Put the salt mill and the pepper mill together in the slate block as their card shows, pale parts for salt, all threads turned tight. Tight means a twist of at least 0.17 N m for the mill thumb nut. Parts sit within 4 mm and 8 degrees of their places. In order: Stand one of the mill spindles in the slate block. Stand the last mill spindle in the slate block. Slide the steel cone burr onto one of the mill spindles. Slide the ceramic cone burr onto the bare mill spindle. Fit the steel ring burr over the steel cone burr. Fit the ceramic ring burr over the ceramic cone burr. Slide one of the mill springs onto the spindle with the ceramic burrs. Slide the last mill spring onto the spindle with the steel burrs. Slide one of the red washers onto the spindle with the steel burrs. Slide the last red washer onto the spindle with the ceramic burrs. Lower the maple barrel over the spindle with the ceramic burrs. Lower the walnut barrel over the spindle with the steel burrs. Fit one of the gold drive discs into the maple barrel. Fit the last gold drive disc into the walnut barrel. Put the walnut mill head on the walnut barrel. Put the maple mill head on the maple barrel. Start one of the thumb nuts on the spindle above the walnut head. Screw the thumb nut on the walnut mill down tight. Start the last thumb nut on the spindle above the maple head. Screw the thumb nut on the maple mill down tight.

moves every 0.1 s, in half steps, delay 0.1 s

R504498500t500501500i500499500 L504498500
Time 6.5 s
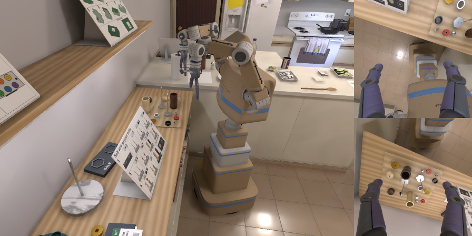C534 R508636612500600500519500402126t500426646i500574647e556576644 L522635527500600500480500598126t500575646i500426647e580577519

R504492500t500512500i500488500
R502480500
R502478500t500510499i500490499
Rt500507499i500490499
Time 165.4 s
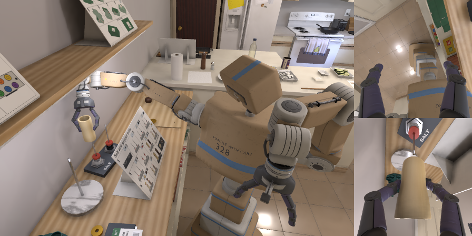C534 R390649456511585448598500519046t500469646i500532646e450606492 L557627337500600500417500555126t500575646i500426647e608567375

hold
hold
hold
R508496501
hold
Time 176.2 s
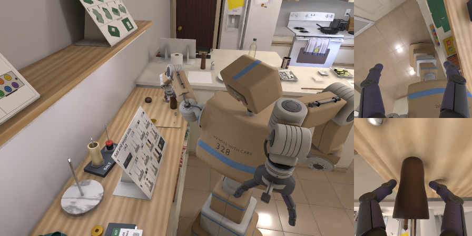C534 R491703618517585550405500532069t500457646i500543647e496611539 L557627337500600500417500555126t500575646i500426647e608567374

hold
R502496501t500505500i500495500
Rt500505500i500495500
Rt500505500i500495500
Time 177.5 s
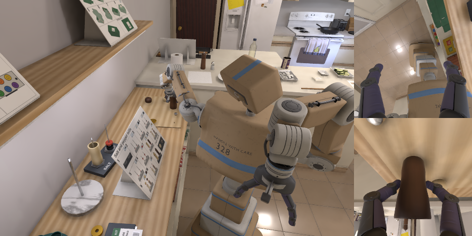C534 R490703618517585550405500532047t500468646i500532646e496611539 L557627338500600500417500555126t500575646i500426647e608567374

Rt500523493
R503494499
R504482500
R504466500
R505438498
R503412497500498500500
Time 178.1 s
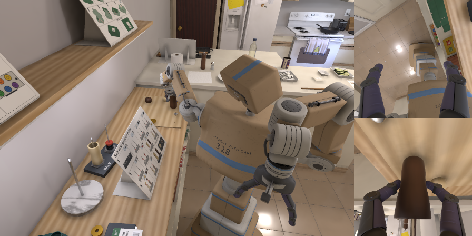C534 R491700618517585550405500532047t500468646i500532646e496609538 L557627338500600500417500555126t500575646i500426647e608567374

R503392499500496500500
R501384498500496500500
R493382495500494500500
R482384491499490502500
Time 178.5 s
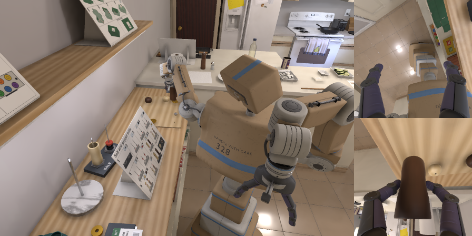C534 R491680617516585551405500530047t500468646i500532646e498596532 L557627337500600500417500555126t500575646i500426647e608567374

R466388482499486502500
R450398473500484500500e475452451
R433418464498482499500e461460447
R417436455498478499500e456466448
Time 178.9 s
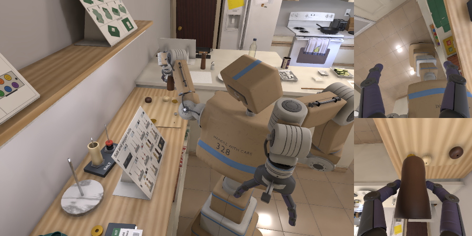C534 R484658614512585552402500522047t500468646i500532646e496585524 L557627338500600500417500555126t500575646i500426647e608567374

R406456449499472502500e464472451
R403474448499468502500e469480455
R403486448499464502500e472486463
R401494447499460502500e473490470
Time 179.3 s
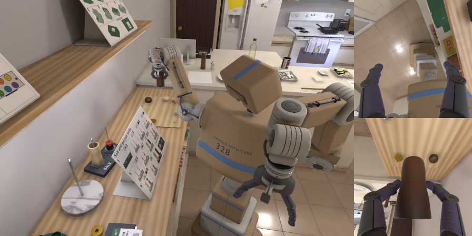C534 R465648604502585553400500504047t500468646i500532646e488579513 L557627337500600500417500555126t500575646i500426647e608567374

R401498447499456502500e478492474
R402498449499452502500
R402498449499446502500
R404496448500442500500
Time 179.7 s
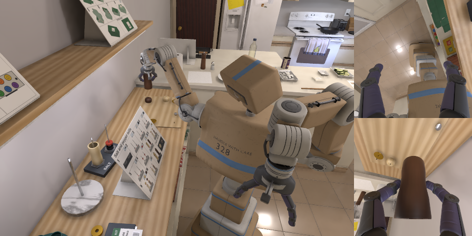C534 R447648595489585552402500479047t500468646i500532646e484577507 L557627337500600500417500555126t500575646i500426647e608567374

R413496449500442500500
R418496447497442501500
R428496443497440501500
R437496438499440502500e500504506
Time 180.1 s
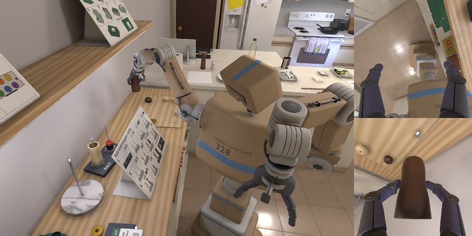C534 R425648583468585542421501439047t500468646i500532646e483577506 L557627337500600500417500555126t500575646i500426647e608567374

R448496436499442502500e500502504
R456496433499442502500e501504507
R465496432499440502500e504504510
R472498430499442502500
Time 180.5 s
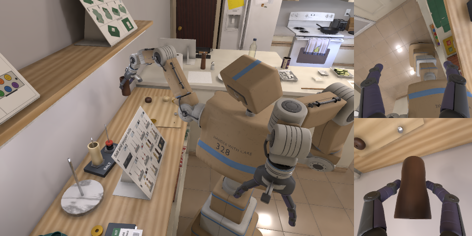C534 R412648569454585525453501412047t500468646i500532646e483577507 L557627337500600500417500555126t500575646i500426647e608567374

R480496427497442501500
R484496427497442501500
R490496429500440500500
R493498428500442500500
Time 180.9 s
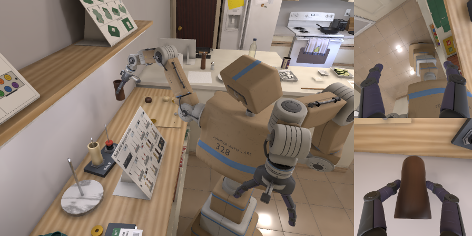C534 R406648553447585504493500400047t500468646i500532646e485578509 L557627337500600500417500555126t500575646i500426647e608567374

R495498427498442499500
R496496425497440501500
R494496429497442501500
R493498426500442500500
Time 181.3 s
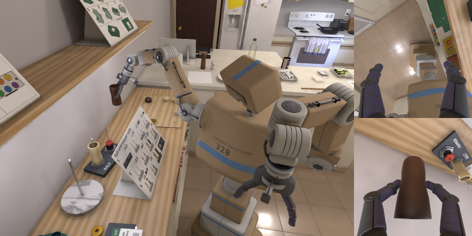C534 R404648538450585483533500406047t500468646i500532646e485579511 L557627337500600500417500555126t500575646i500426647e608567374

R492498423500442500500
R492496423498442499500
R491496421498442499500
R491496416497440501500
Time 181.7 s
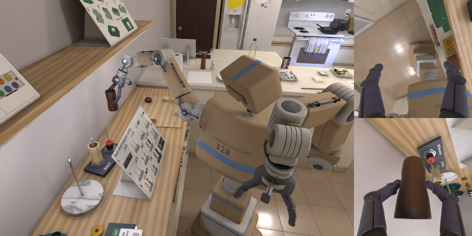C534 R402648522462585464568500427047t500468646i500532646e481583513 L557627337500600500417500555126t500575646i500426647e608567374

R492496413499442502500
R491496410500442500500
R490498403498442499500e444548490
R489498400498446499500e440552484
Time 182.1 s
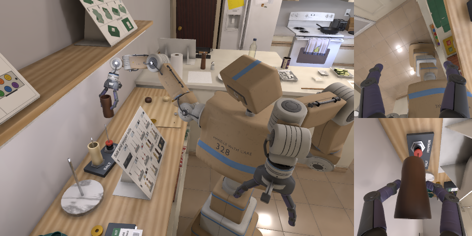C534 R400648503480585452592500462047t500468646i500532646e473589513 L557627337500600500417500555126t500575646i500426647e608567374

R492500415497460501500
R496504431497472501500
R501502461497486501500
hold
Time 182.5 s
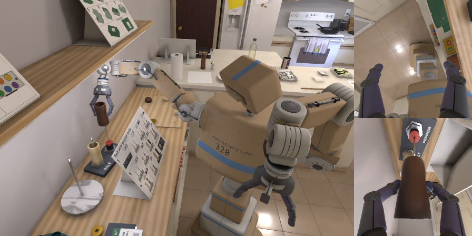C534 R398649485495585448600500491047t500468646i500532646e464596509 L556627337500600500417500555126t500575646i500426647e608567375

R504496500
hold
hold
hold
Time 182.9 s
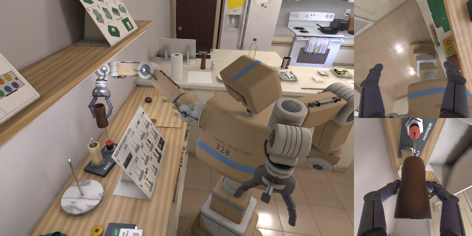C534 R398649484497585447600500493047t500468646i500532646e463597508 L557627337500600500417500555126t500575646i500426647e608567375

hold
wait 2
R507498514
R508504527
R509522532
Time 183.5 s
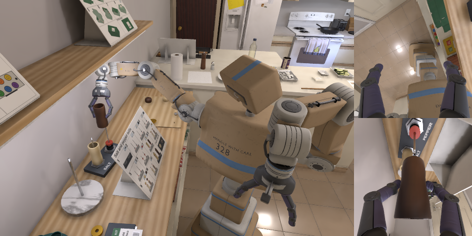C534 R398649484496585447600500493047t500468646i500532646e463597509 L557627337500600500417500555126t500575646i500426647e608567375

R507542526
R506564517
R503580508
R504586502
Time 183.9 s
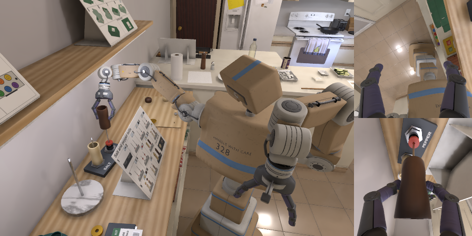C534 R399658490497585447600500493047t500468646i500532646e462600511 L557627337500600500417500555126t500575646i500426647e608567375

R504586500
R506582502
R504574502
R504554502
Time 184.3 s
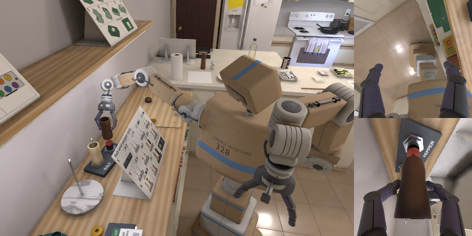C534 R399676490497585447600500494047t500468646i500532646e458605509 L557627337500600500417500555126t500575646i500426647e608567375

R504540500
R504530500
R504530500
R504530502
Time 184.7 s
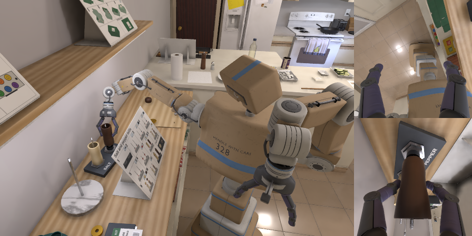C534 R399686490497585447600500493047t500468646i500532646e455609508 L557627337500600500417500555126t500575646i500426647e608567375

R504528502
R502528501
R502528501
R502520501
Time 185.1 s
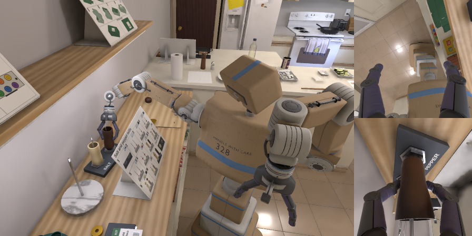C534 R399693490496585447600500493045t500470645i500531646e454613507 L557627337500600500417500555126t500575646i500426647e608567375

hold
hold
hold
hold
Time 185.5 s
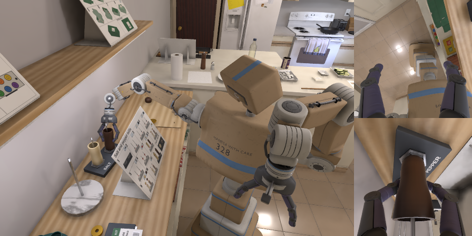C534 R399695490496585447600500494044t500470645i500530646e453615507 L557627337500600500417500555126t500575646i500426647e608567375

hold
R505498498
R504498495
R504498495
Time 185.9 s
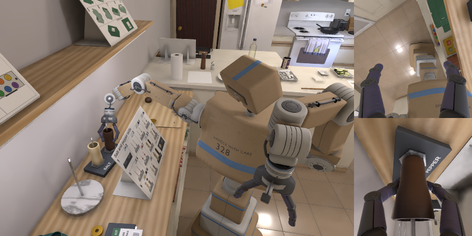C534 R399695489496585447600500493044t500470645i500530646e453614507 L557627337500600500417500555126t500575646i500426647e608567375

R504498495
R504498495
hold
hold
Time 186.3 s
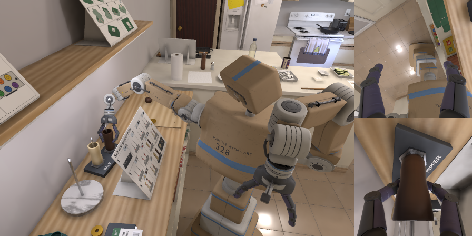C534 R399696488497585447600500493043t500470645i500530646e453614506 L557627337500600500417500555126t500575646i500426647e608567375

hold
Rt500511498i500484496
R504496500500502500500t500499500i500499500
Rt500498500i500502500
R503496503500500500500t500496500i500504500
R503492514t500491500i500511500
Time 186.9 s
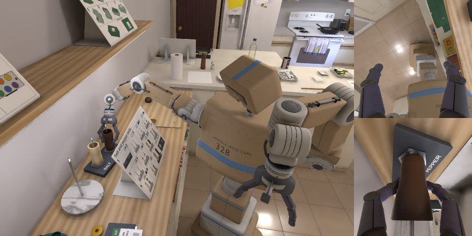C534 R399696488496585447600500492047t500467646i500531646e453613506 L557627337500600500417500555126t500575646i500426647e608567375

R505486530t500486500i500514500
R507472552t500490500i500511500
R511462569502502501500
R523446572504518500500e527478528
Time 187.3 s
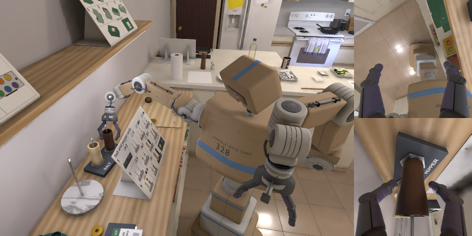C534 R399693494496585447600500493072t500455646i500543646e455615510 L557627337500600500417500555126t500575646i500426647e608567375

R535438564507536499500
R548448558510550497500
R555472555510554497500
R554486554510554496500
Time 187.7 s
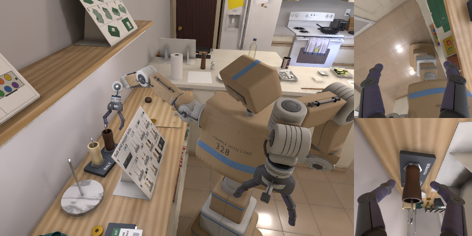C534 R404683508486587453596500471074t500454646i500545646e461603511 L557627337500600500417500555126t500575646i500426647e608567374

R549492554509556493500
R548494552509556493500
R548496547509556493500
R545494544508556490500
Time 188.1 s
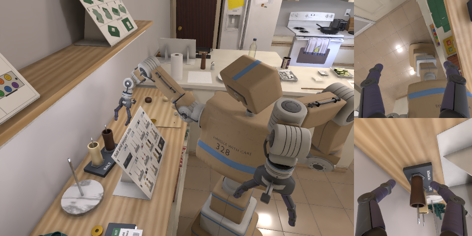C534 R414682519473590467577500436074t500454646i500545646e465590504 L557627337500600500417500555126t500575646i500426647e608567375

R543496543506556490500
R538496544506556490500e502484475
R537496541506554490500
R537496541505556489500
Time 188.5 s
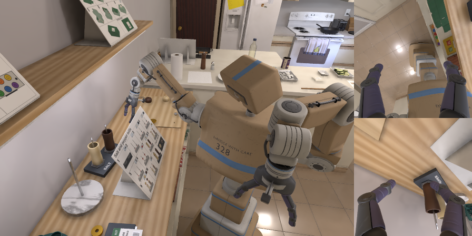C534 R422682528468593483546500411074t500454646i500545646e467585499 L557627337500600500417500555126t500575646i500426647e608567375

R538496544503558488500
R540498544501560487500
R540498546501560487500
R540496546501562487500
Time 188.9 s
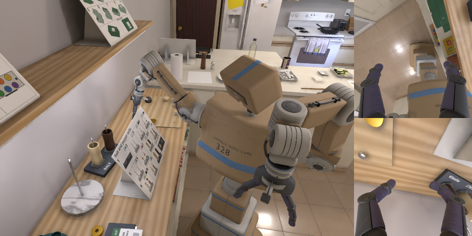C534 R429682538472596498507499400074t500454646i500545646e468582496 L557627337500600500417500555126t500575646i500426647e608567375

R541496549499564487500e497504503
R542496551496566488500e497508512
R545500555494568487500
R547504560494570489500
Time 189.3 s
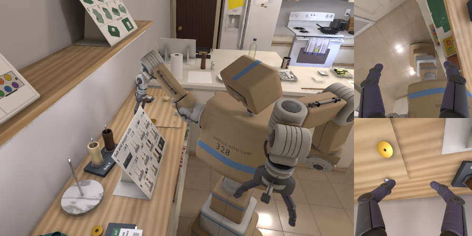C534 R438682548482598507462500408074t500454646i500545646e469583498 L557627337500600500417500555126t500575646i500426647e608567375

R551510562492572488500
R555522567489574489500
R555538567489576491500
R541564553490572494500
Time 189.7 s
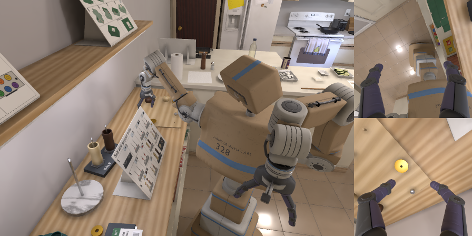C534 R448684561494600506421499439074t500454646i500545646e472586508 L557627337500600500417500555126t500575646i500426647e608567375

R527584535490564494500
R513580516493542497500
R505560504498522499500
R503532499
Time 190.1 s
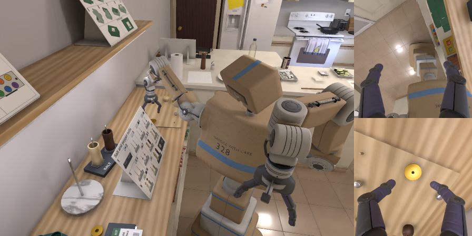C534 R454700568500600499403500477074t500454646i500545646e475597522 L557627338500600500417500555126t500575646i500426647e608567374

hold
hold
hold
hold
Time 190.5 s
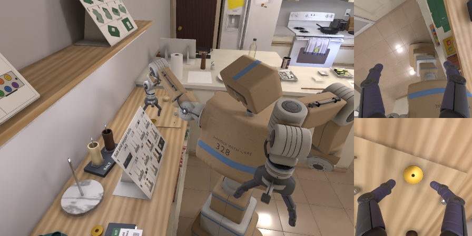C534 R454704568500600500402500481074t500454646i500545646e475600523 L557627337500600500417500555126t500575646i500426647e608567374

hold
hold
R502498501
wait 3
R503512497t500503500i500495500
R505530493t500511499i500484499e486522503
R505540493t500505500i500493500
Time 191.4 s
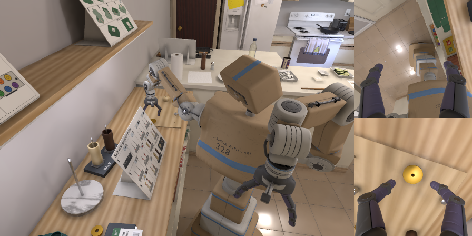C534 R454705568500600500402500481073t500455646i500545646e474600523 L557627337500600500417500555126t500575646i500426647e608567374

R503540497t500513499i500482498
R503532499t500497501i500506501
R502520501
R504508502i500511501
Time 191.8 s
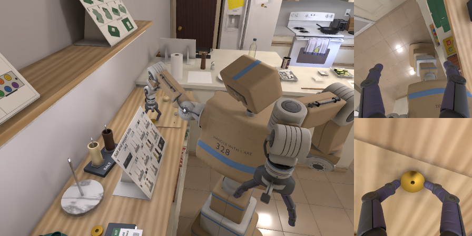C534 R454714567500600500402500481048t500466645i500530645e472606525 L557627337500600500417500555126t500575646i500426647e608567374

hold
hold
Ri500504501
Rt500505500i500496501
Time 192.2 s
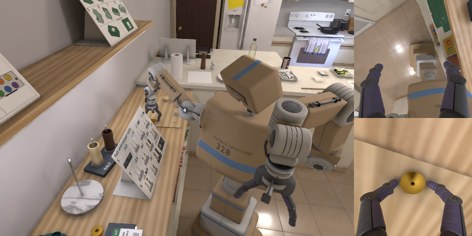C534 R454715567500600500402500481063t500459646i500539646e472607525 L557627337500600500417500555126t500575646i500426647e608567374

hold
Ri500495500
R504500500t500505500i500495500
Rt500505500i500495500
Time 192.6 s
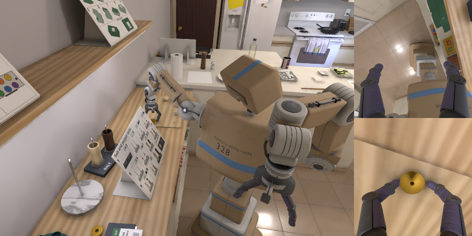C534 R454715567499600500402499480057t500463646i500537647e472607525 L557627337500600500417500555126t500575646i500426647e608567374

Rt500505500i500495500
Rt500506500i500495500
Rt500506500i500495500
Rt500503500i500495500
Rt500503499
Rt500507498i500490498
Rt500510497i500486497
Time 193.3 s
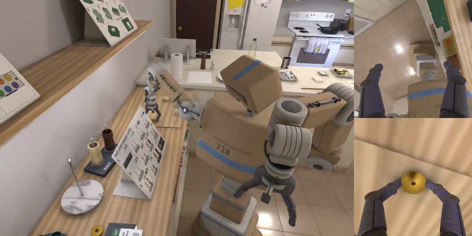C534 R454715567500600500402500481049t500468647i500534647e472607525 L557627337500600500417500555126t500575646i500426647e608567374

hold
Rt500509498i500486497
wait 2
R504482500
R504462500
R504432502
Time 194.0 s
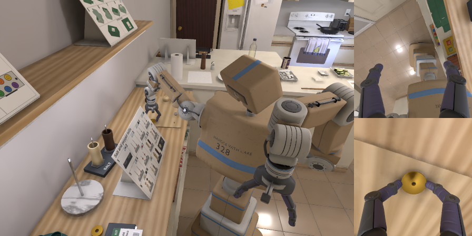C534 R454714567500600500402500481047t500470646i500533646e472606525 L557627337500600500417500555126t500575646i500426647e608567374

R503410499500498500500
R503392499500496500500
R501384498498492499500
R495382496498490499500
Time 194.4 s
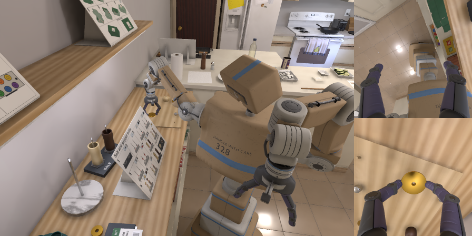C534 R454698567500600501402500479047t500470646i500533646e475595520 L557627337500600500417500555126t500575646i500426647e608567374

R483384493498488499500e515456469
R469390485499484502500e506466468
R453402477497480501500e502476473
R436416467498476499500
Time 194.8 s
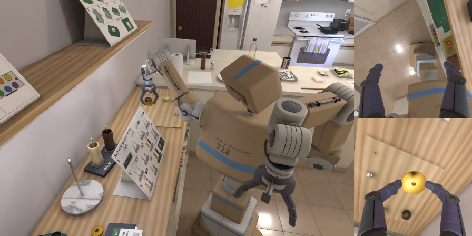C534 R450675566500600501404500471047t500470646i500533646e478585513 L557627337500600500417500555126t500575646i500426647e608567374

R421432461498472499500
R410454455499466502500
R407472452499462502500
R402484449499456502500
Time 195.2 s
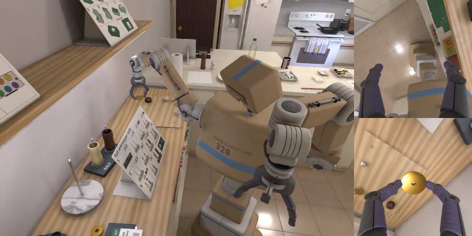C534 R435661558500600501412501453047t500470646i500533646e476583509 L557627337500600500417500555126t500575646i500426647e608567374

R402492449497452501500
R400496449497446501500
R402498449499442502500
R404498444499434502500
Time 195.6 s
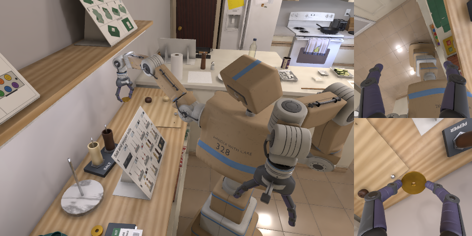C534 R416659549501600500429501430047t500470646i500533646e467591508 L557627337500600500417500555126t500575646i500426647e608567374

R408498435499430502500
R420498426499428502500
R435498420499426502500
R453498408497420503500
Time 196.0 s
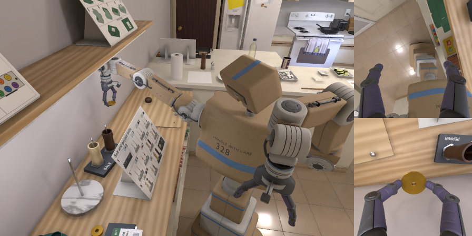C534 R394659534501600501474501403047t500470646i500533646e455610507 L557627337500600500417500555126t500575646i500426647e608567374

R465498395497414503500
R480496388497410501500
R496498386499410502500
R508498385497410501500
